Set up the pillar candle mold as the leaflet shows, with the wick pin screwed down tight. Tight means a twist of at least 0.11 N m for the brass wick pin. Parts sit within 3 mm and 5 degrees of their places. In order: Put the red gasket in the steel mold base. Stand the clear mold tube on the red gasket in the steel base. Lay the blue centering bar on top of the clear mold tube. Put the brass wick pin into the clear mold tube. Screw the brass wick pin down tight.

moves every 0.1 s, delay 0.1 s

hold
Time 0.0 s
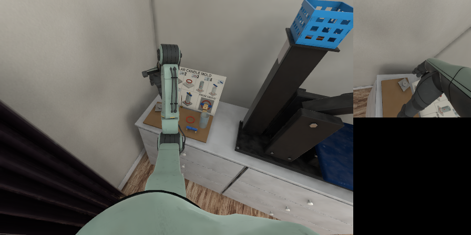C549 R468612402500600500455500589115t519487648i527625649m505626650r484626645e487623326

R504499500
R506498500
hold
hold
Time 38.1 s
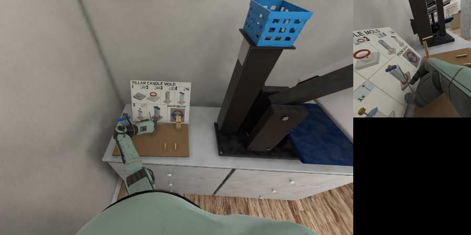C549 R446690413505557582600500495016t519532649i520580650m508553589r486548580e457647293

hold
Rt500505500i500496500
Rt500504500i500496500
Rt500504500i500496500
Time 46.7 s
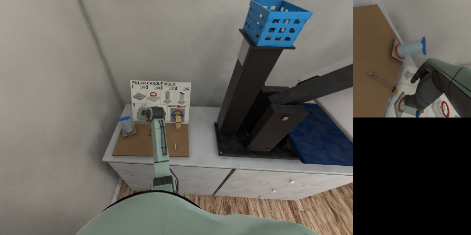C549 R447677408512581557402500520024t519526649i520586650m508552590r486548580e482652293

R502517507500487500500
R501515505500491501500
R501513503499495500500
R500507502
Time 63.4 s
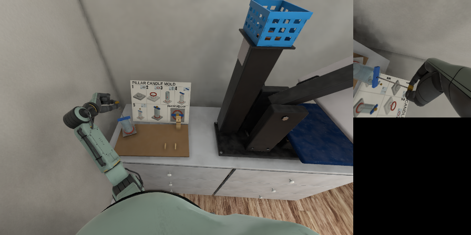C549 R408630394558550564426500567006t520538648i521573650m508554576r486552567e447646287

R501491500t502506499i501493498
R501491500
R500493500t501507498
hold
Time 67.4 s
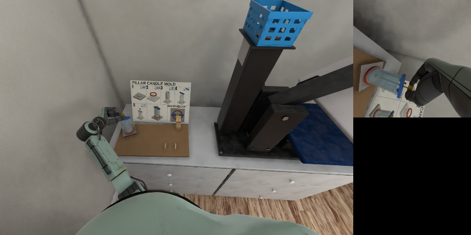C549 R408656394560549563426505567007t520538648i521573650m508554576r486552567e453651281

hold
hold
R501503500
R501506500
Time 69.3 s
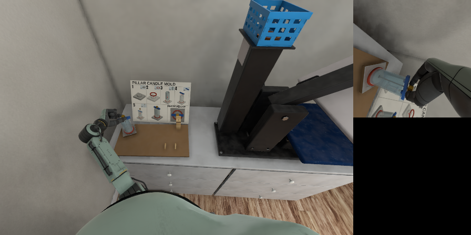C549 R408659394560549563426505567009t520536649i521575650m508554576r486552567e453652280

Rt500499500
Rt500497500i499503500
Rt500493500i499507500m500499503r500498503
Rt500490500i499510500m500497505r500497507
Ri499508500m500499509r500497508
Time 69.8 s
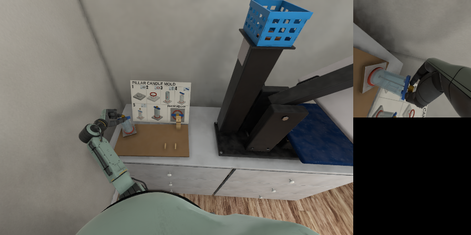C549 R408660394560549563426505567017t520531649i520580650m508553578r487551569e453652280

Ri499505500m500500507r500499507
Ri500502500m500501507r500500505
Rm500500503r500500503
Rm500500503
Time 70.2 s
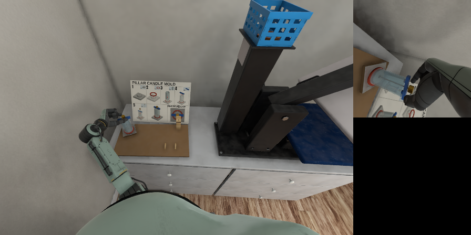C549 R408660394560549563426505567026t519525648i520587650m508552587r487549578e453652280

R500499500500500501500r500500501
R499496499498501503500
R499493499495502505500
R499491500492502508500
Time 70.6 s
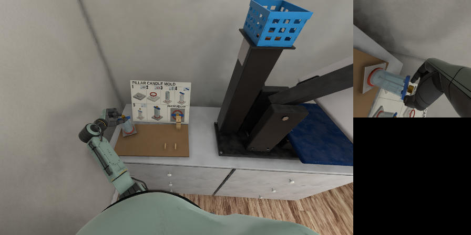C549 R407659394559553561427504568026t519525648i520587650m508552589r487549579e453651282

R500492500490503510500
R501492501489504512500
R501492502489504512500
R501492502489504512500
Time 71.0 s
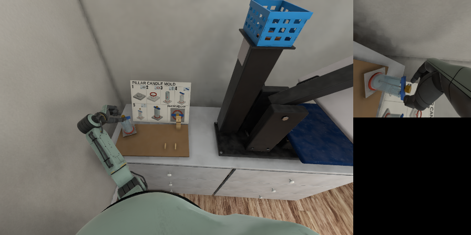C549 R407656393552570549429503571026t519525649i520587650m508552589r487549580e451647288

R502493502489504513500
R502493502489503513500
R503494503489503513500
R503493503489504513500
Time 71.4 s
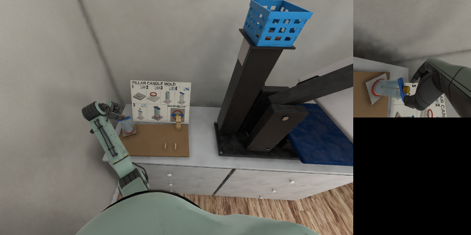C549 R407654394540585534432502574026t519525649i520587650m508552589r487549580e452643295

R503494503489504513500
R503494503490504514500
R504495503490503514500
R505494504490503514500
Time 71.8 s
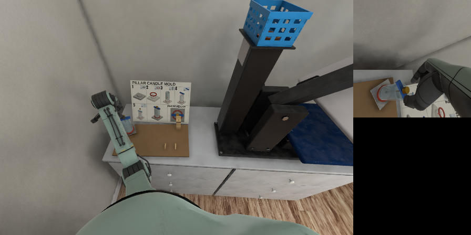C549 R408652394523596517436501577026t519525649i520587650m508552589r487549580e455640302

R505495504490503513500
R504498503492503512500
R504500503494503510500
R503503502495502506500
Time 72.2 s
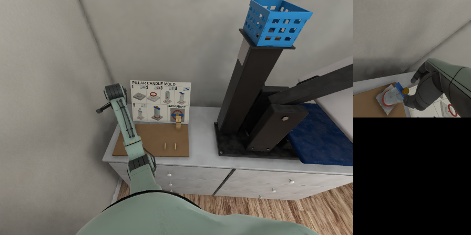C549 R409650395505600503440500580026t519525649i520587650m508552589r487549580e460638306

R501504501497501504500
R501504501
hold
hold
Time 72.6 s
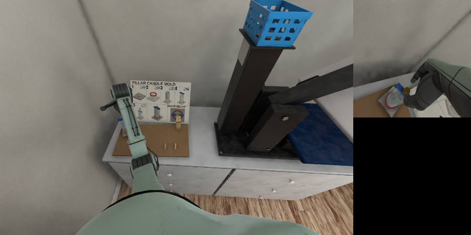C549 R409652395500600499441500581026t519525649i520587650m508552589r487549580e461638307

hold
hold
R499506500t500503500i500496500
R499512499501499500500
R499513499t501515497i502485497m500500498r500500498
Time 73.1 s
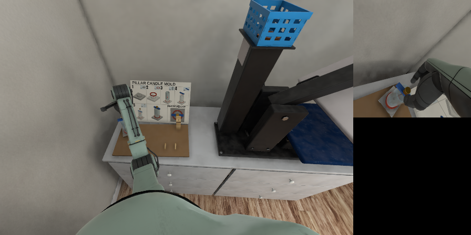C549 R409654395500600500440500580022t520527648i520585650m508552589r487549580e461640306

R500510500t500501500i500498500m500500501r500499500
R500506500t500503500i500496500m500500501
Rt499496501i499505501r500500501
R500500500t500498501
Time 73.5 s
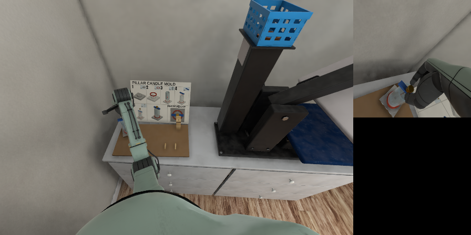C549 R409657395500600500440499580015t520532648i520579650m508552589r487548579e462641304

hold
Rt500501500i500499500
Rt500505500i500496500
Rt500506500
Ri501496500
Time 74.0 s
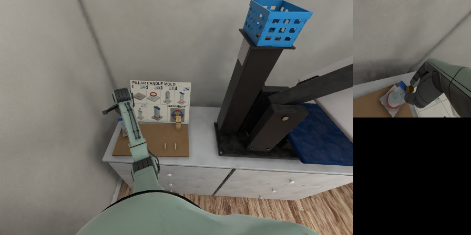C549 R409657395500600500440499580012t520534649i520579650m508552589r487548580e462641304

Rt500504500i501496500
Rt500504500i501496500
Rt500499500i500496500
Rt500501500i499500500
Rt500505499i500497499m500500499r500500499
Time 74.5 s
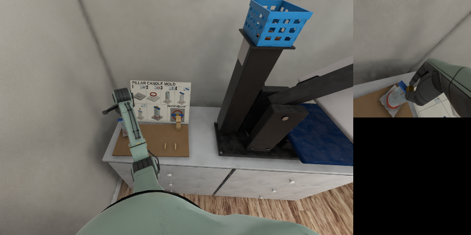C549 R409657395500600500440499580008t520537649i521575650m508552589r487548579e462641304

Rt501509498i501493498m500500496r500500496
hold
Rt500508498i501493498m500500496r500500496
Rm500500496r500500497
Rm500500496r500500497
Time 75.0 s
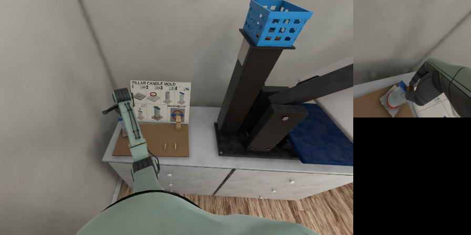C549 R409657395500600500440499580006t520538649i521574650m508552584r487548574e462641304

Rm500500496r500501497
hold
Rm500500496r500501497
hold
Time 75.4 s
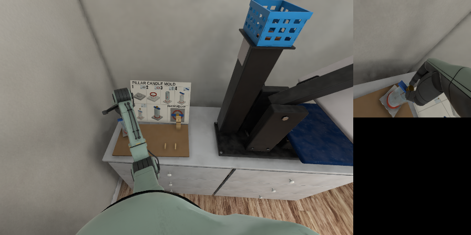C549 R409657395500600500440499580006t519538649i521574650m509552579r486550571e462641304

Rm500501497r500501497
hold
hold
Rm500501499r500501499
hold
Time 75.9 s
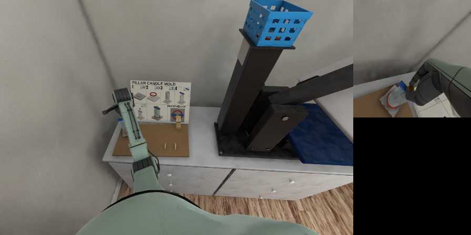C549 R409657395500600500440499580007t519538649i521574650m509554576r486551567e462641304

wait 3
Rt501503499i501497499m500500501r500500501
Rt500496500i500504500m500500503r500499502
Rt498496500i502504500r500499503
Rt493498500i507502500m500500503r500499503
Rt487503500i512497500m500500503
Rt486507500i513493500r500500502
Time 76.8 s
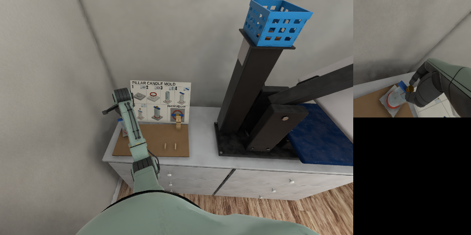C549 R409657395500600501440499580012t515534649i527577650m509554579r486550571e462641304

Rt490508500i508493500m500500502r500500502
Rt498508500i501493499
Rt505509499i496492498r500500501
Rt509509499i495491498m500500501r500500501
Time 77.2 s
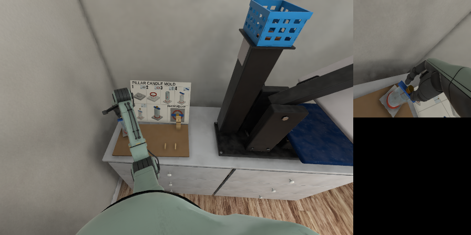C549 R409657395500600500440499580000t504544649i536568649m509554582r486550573e462641304

Rt508505500i496495499
Rt508504500
Rt509504499i496496498m500500501
Rt510504499i496496498r500500501
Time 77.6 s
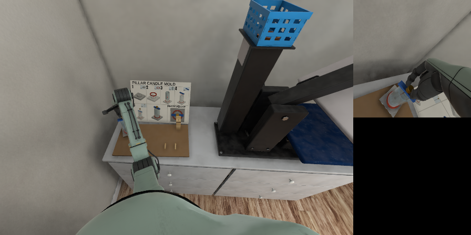C549 R409657395500600501440499580000t506543649i533567650m509554583r486550574e462641304

Rt511505499i495496498
Rt511506498i494496497
Rt510506498i494495498
Rt510507498i495494498
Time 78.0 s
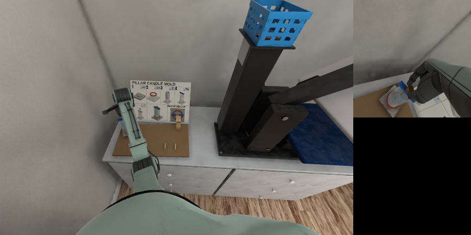C549 R409657395500600500440499580005t513539649i526572650m509554583r486550574e462641304

Ri497493498
Rt504499500i498502500
Rt502496500i500504500
Rt500496500i500505500
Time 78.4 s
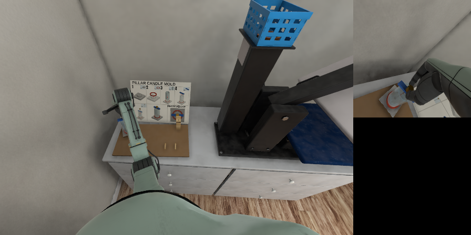C549 R409657395500600501440499580009t519537649i521575650m509554583r486550574e462641304

Rt495498500i504503500
Rt489501500i510499500
Rt486506500i513494500
Rt488508499i511492499
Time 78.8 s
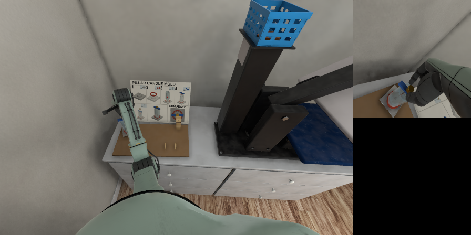C549 R409657395500600500440499580012t511535650i529577650m509554583r486550574e462641304

Rt496508499i505492499
Rt503509499i498492498
Rt508509499i495491498
Rt508506500i495494499
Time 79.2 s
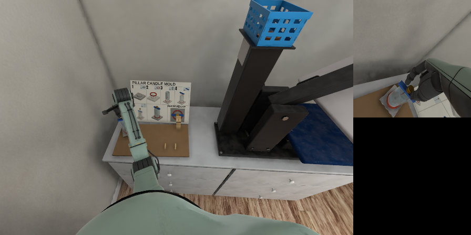C549 R409657395500600500440499580000t505544649i535566649m509554583r486550574e462641304

Rt508505500
Rt508505500i496496499
Rt509505499i496497498
Rt510505499i495497498
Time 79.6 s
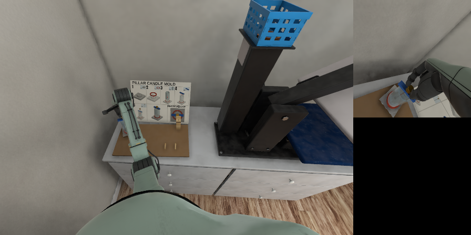C549 R409657395500600501440499580000t507542649i532568650m509554583r486550574e462641304

Rt511505498i494496498
Rt511506498i494495498
Rt510507497i495494497
Rt509509497i497493497
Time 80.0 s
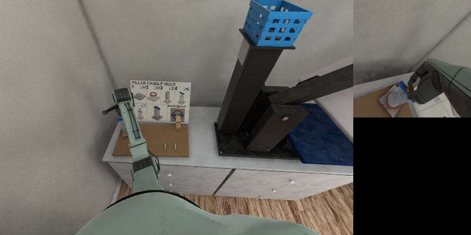C549 R409657395500600501440499580006t514538649i525572650m509554583r486550574e462641304

Rt504500500i497501500
Rt503497500i499504500
Rt502496500i500505500
Rt498497500i503503500
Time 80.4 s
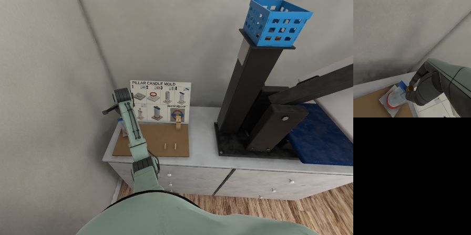C549 R409657395500600500440499580010t519536649i521576650m509554583r486550574e462641304

Rt492500500i508500500
Rt486504500i512496500
R500500500t486508500i512493500
Rt492508500i507492500
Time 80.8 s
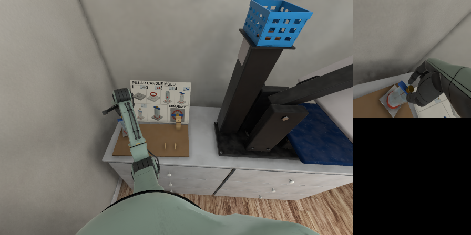C549 R409657395500600500440499580010t508536649i532575650m509554583r486550574e462641304

Rt501509499i501492499
Rt507509499i496491498
Rt508509499i495491498
Rt507504500i496496499
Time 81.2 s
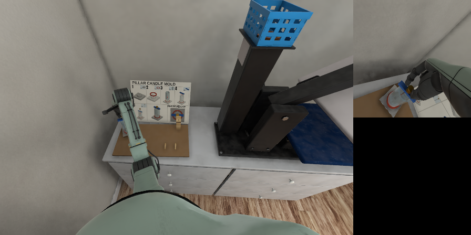C549 R409657395500600500440499580000t506546649i534565649m509554583r486550574e462641304

Rt507503500
Rt508503499i496497498
Rt509503499i495497498
Rt510503498i495497497
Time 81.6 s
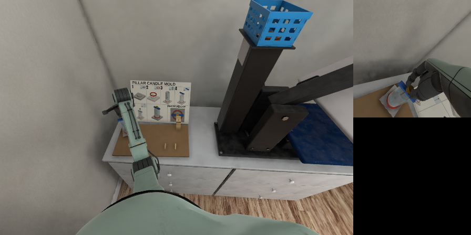C549 R409657395500600500440499580000t509543649i531568650m509554583r486550574e462641304

Rt510504498i494496497
Rt510506498i494495498
Rt509507498
Rt508508498i498493498
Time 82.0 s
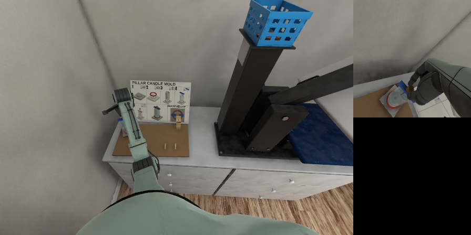C549 R409657395500600500440499580006t515538649i523573650m509554583r486550574e462641304

Rt503498500i498502500
Rt501495500i499505500
Ri501504500
Rt495498500i506502500
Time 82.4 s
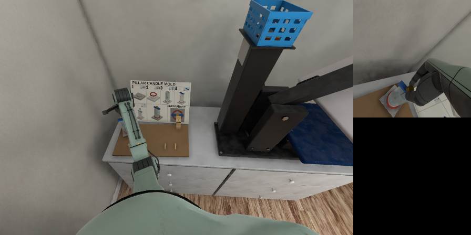C549 R409657395500600500440499580012t519535649i521577650m509554583r486550574e462641304

Rt489503500i511498500
Rt485507500i513494500
Rt489509500i509492500
Rt497508499i503492499
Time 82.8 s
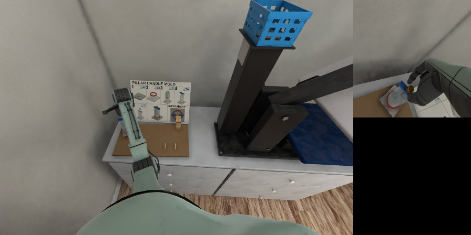C549 R409657395500600500440499580007t505538649i535574650m509554583r486550574e462641304

Rt505509499i498491498
Rt508509499i495491498
Rt509505500i496495499
Ri496496499
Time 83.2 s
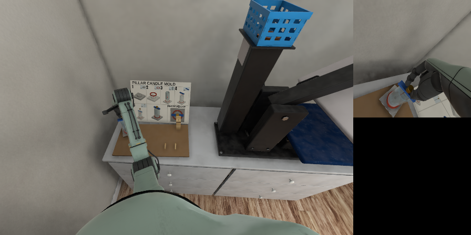C549 R409657395500600500440499580000t505544649i534566650m509554583r486550574e462641304

Rt508504499i496496498
Rt509505499i496497498
Rt510505499i495497498
Rt511506498i494496497
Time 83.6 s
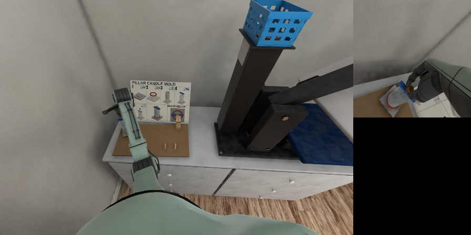C549 R409657395500600500440499580001t508541649i531569650m509554583r486550574e462641304

Rt511506498i494495498
Rt511507498i495494498
hold
Rt504500500i498501500
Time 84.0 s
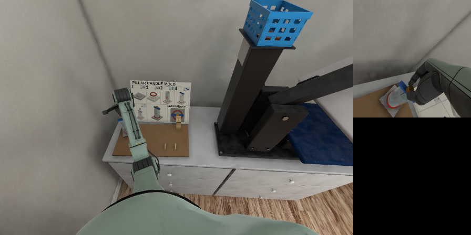C549 R409657395500600501440499580007t517538649i523573650m509554583r486550574e462641304

Rt502497500i499504500
Rt501496499i500505499
Rt497497499i503503499
Rt491500500i509499500
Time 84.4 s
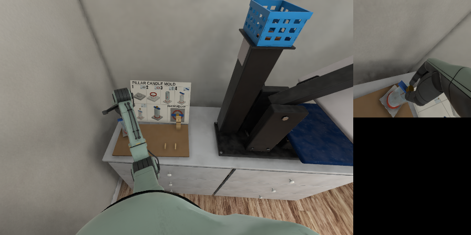C549 R409657395500600500440499580012t519535649i522577650m509554583r486550574e462641304

Rt486505500i513495500
Rt487508500i512492500
Rt494509500i506493500
Rt501509500i499492499
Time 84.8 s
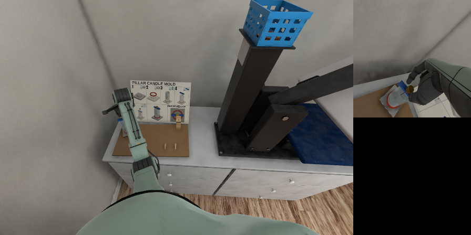C549 R409657395500600500440499580004t504539649i537572650m509554583r486550574e462641304

Rt507509499i495491498
R500500500t508509499i495492498
Rt508505500i496496499
Rt508504500
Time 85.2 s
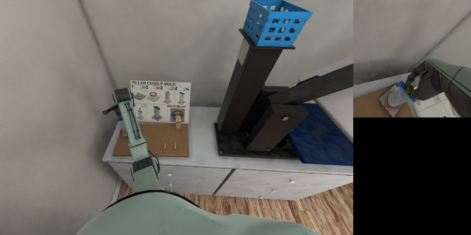C549 R409657395500600500440499580000t505544649i534566649m509554583r486550574e462641304

Rt509504499i496497498
Rt510505499i495497498
Rt511505498i494496498
Rt511506498i494496498
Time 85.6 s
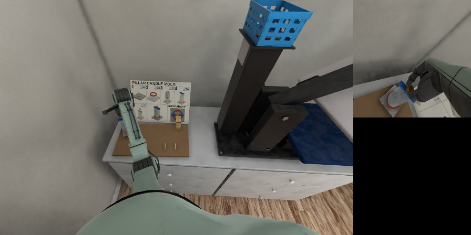C549 R409657395500600500440499580002t509541649i529570650m509554583r486550574e462641304

Rt511507498i495494498
Rt510508498i496493498
hold
Rt503498499i499503499
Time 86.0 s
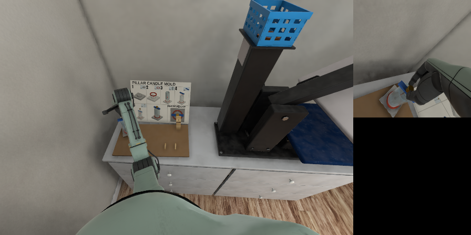C549 R409657395500600501440499580007t518538650i522573650m509554583r486550574e462641304

Rt501496499i500505499
Rt498496500i502504500
Rt493499500i507501500
R500500500t487503500i512497500
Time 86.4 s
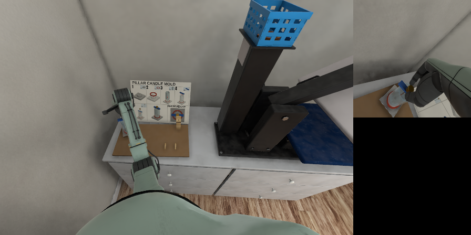C549 R409657395500600500440499580013t518534649i523578650m509554583r486550574e462641304

Rt486508500i513493500
Rt490508500i508492500
Rt498508499i501492499
Rt505509499i496492498
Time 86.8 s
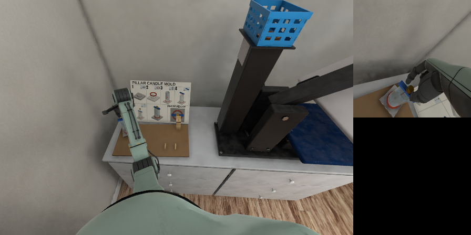C549 R409657395500600500440499580002t503541649i537570650m509554583r486550574e462641304

Rt509509499i495491498
Rt508505500i496495499
Rt508504500i497496499
Rt509504499i496497498
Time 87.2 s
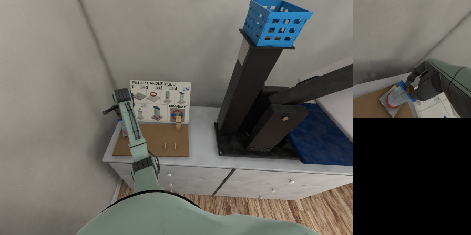C549 R409657395500600500440499580000t506544649i533566650m509554583r486550574e462641304

Rt510504499i496497498
Rt511505499i495497498
Rt511506499i494496498
Rt511507498i494495498
